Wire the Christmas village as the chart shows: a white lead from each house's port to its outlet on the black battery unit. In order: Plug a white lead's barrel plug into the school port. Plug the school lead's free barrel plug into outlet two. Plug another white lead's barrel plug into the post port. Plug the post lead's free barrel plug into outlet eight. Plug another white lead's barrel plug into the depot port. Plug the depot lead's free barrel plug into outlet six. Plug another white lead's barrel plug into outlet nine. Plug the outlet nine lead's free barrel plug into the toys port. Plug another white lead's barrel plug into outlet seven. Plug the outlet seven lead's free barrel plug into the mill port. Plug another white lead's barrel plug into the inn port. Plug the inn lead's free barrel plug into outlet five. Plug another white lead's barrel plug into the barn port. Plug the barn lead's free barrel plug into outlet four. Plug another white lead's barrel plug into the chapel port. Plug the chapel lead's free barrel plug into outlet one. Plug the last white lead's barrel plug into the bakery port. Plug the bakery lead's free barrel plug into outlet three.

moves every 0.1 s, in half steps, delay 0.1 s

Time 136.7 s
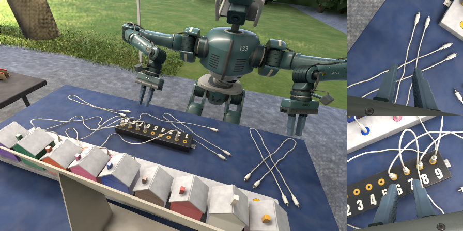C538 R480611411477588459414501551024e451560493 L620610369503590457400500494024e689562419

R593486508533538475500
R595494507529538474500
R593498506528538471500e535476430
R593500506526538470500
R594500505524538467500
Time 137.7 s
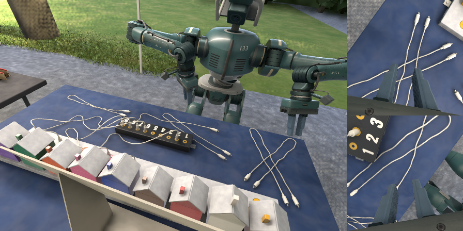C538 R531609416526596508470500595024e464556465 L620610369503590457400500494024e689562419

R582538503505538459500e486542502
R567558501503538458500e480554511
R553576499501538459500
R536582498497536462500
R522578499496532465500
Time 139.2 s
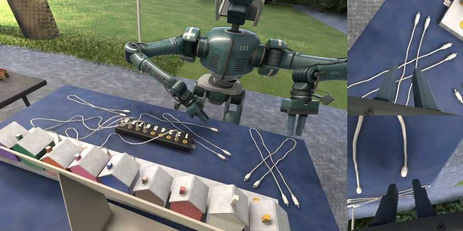C538 R555637416572568485520500598029e458580469 L620610369503590457400500494024e689562419

R538518493
R538522493
R528524495
R519526497
R509526500
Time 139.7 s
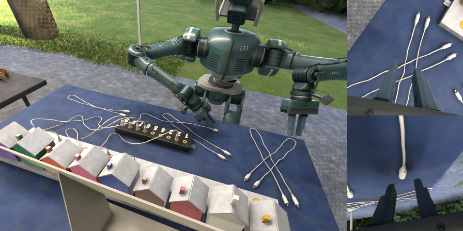C538 R563642414572568486520500598029e464581460 L620610369503590457400500494024e689562419

R503520499
R500516500
R500514500
R500510500
hold
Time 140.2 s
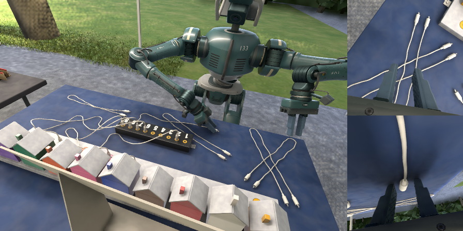C538 R564647414572568486520500598029e465583460 L620610369503590457400500494024e689562419

R500504500
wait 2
R501500498500500500471
R503498499
R503496499
R500494500
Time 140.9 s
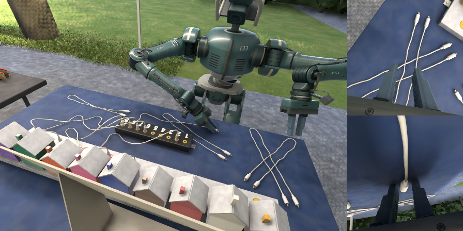C538 R564647414572568486520500598013e465583460 L620610369503590457400500494024e689562419

R500486500
R501472498499500502500
R501454498500496509500
R500438500503490517500
R500420500507486525500e524424476
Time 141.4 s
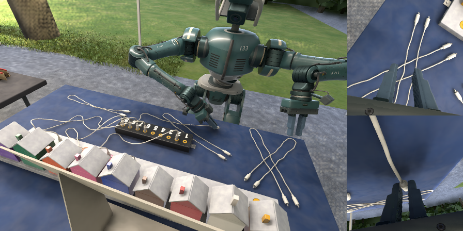C538 R564639414569571487518501598011e465576458 L620610369503590457400500494024e689562419

R499406497504484530500
R494400493502484534500
R488404484502482534500
R471422463502482534500
R451442443502482536500
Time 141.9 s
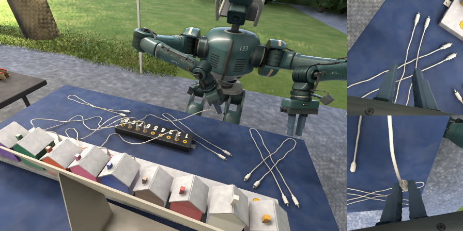C538 R562614411546589498502501600011e475555453 L620610369503590456400500494024e689562419

R436466428500482535500
R428488420499482537500e547476473
R424500416496482538500e550480472
R424500416494482539500e552486471
R422502415493482541500e552494471
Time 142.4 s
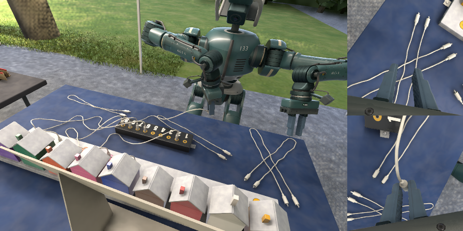C538 R544608391514599502485500599011e488549445 L620610369503590456400500494024e689562419

R424504416491480540500e555498470
R423504413489480539500
R421502412487480538500
R423502413487480538500
R421504412486480537500
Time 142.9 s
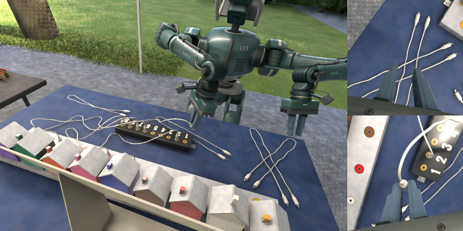C538 R524608368479598493468500595011e502551437 L620610369503590457400500494024e689562419

R423512413484480537500e545526478
R425522417481480538500e538532479
R439548431481480538500e523538484
R456574452483482534500
R475586473483482529500e485544494
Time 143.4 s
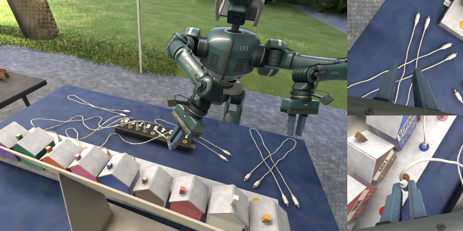C538 R506615347452584474452500588011e510561433 L620610369503590456400500494024e689562419

R492580488486484522500e479544497
R497564497490490513500e481542498
R500546500
R500524500
hold
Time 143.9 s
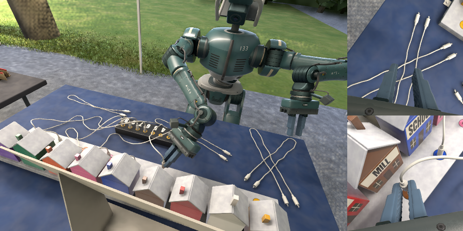C538 R504631345444573462445500583011e507569432 L620610369503590457400500494024e689562419

R500502500
hold
hold
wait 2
R500502500
hold
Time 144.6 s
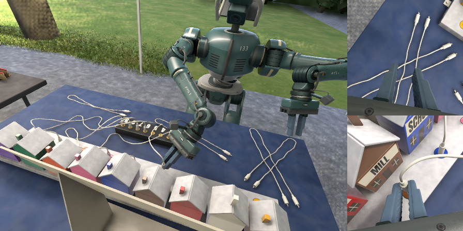C538 R504632345444574462445500583011e507570432 L620610369503590457400500494024e689562419

hold
hold
R500510500
R498520499
R498524499
R500520500
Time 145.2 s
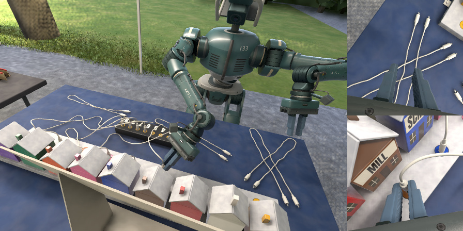C538 R504635345444574462445500583011e507572432 L620610369503590457400500494024e689562419

R500516500
R500516500
R499516502
R501518503
R501522503503500497500
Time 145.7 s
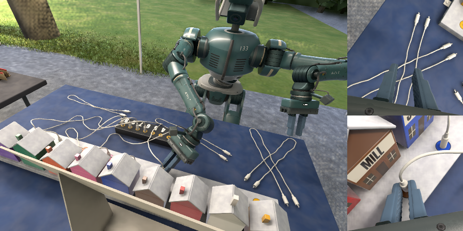C538 R504639345443573462445501583011e507574432 L620610369503590456400500494024e689562419

R501524503
R500528504
R502530505
R500532504504500495500
R501526503
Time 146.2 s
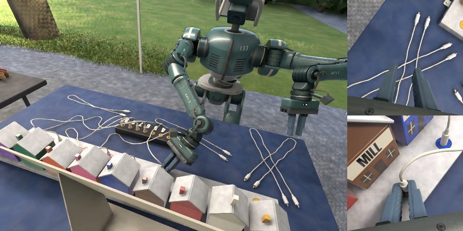C538 R504640345443573462445501583011e508575431 L620610369503590456400500494024e689562419

hold
hold
R501520503
R500512500503498497500
R500506500503498499500
R498500499500500500500
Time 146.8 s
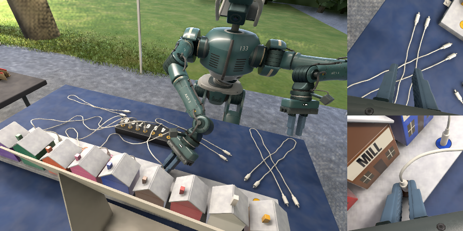C538 R504640345443573462445500583011e508575431 L620610369503590456400500494024e689562419

R499500497500500500500
hold
hold
hold
R498500499500500500513 L486502502506514501500
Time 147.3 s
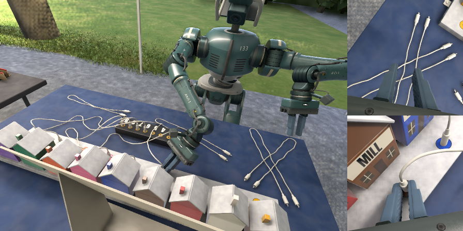C538 R504640345443573462445500583011e508575431 L620610369503590456400500494024e689562419

R500496500 L472504505513528501500
R514480508 L457506507518538499500
R528458517e497456503 L450506509521546496500
R533432519502498496500 L446506509522552495500
R530416520506494492500 L448506510523552493500
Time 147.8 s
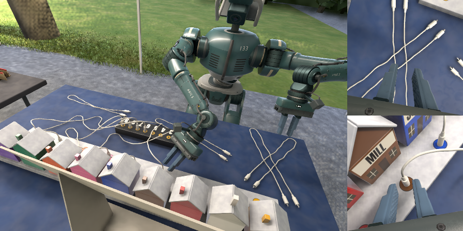C538 R509631348444574462444500583024e507567432 L608611371492596474405500531024e682561414

R521408522510490487500 L447508511522552490500
R508408527513488482500 L445506511520552489500e439488464
R485426544515486480500 L448506510519550487500
R465446563515484480500 L446506509518550484500
R450472578518484479500e405466565 L445508511516552483500
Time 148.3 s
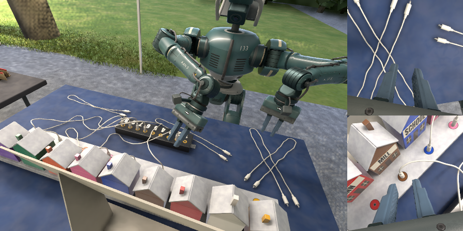C538 R508610358460585465434500575024e491553442 L594613374497600497431500572024e665559404

R443490584518484479500 L445506511513552482500
R441498583519484482500 L448506510512552479500
R439502584519484482500 L448508510510552478500
R438502586521484483500 L446508509508552477500e406494489
R440502585521484483500 L448508510506550476500e406494495
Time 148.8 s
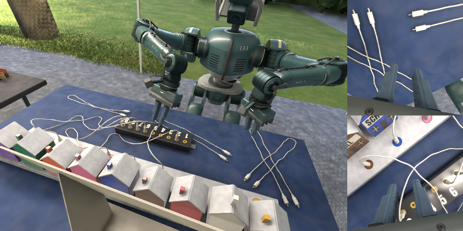C538 R492608381479595475424500565024e468552461 L579615377517598505473500596024e641559398

R440502585515488487500 L446506509502552477500e405494502
R438502586510494493500 L448508508500550476500e412500507
R438502586 L448512508497552477500e412500511
R441502583503500499500 L448518508497552477500
R446502577 L452524505495552478500
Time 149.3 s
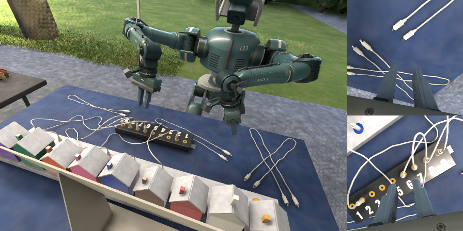C538 R475609404486597481420500560024e454556484 L565618379539592492522500598024e617559401

R454502565 L460532502491550476500
R466502548 L473542497488550477500
R476500533 L483550495489550480500
R488500517 L494548493488546484500e485508504
R496500505 L501542492489540486500e495502502
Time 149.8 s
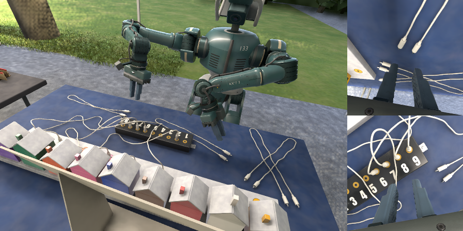C538 R467609415486597482420500560024e450560497 L558629378546581463563500577024e605563404

L506536492492526492500
L507532494497512497500
L504518495
hold
hold
